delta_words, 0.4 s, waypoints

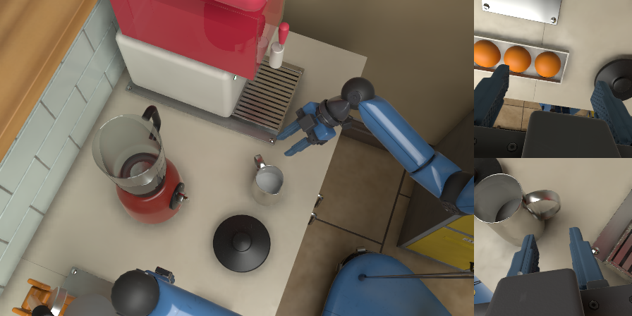R 130 1172 465, -67 68 -29, -40 0 92, 37. L -158 1035 67, 0 100 0, 37 0 93, 94. Camera 1288, 0 94 34, 100 0 0

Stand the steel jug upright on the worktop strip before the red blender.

R left 62 down 40 near 14 tipnear 9 tipleft 20 L right 0
